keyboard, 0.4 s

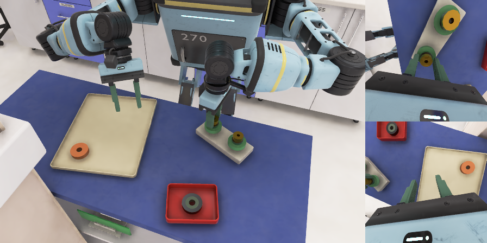R -155 558 567, 11 88 -46, -97 0 -23, 48. L 86 623 574, 0 100 -1, -49 0 -87, 37. Base. Camera 697, -1 74 67, 100 1 0

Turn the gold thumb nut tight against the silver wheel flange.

L> x5
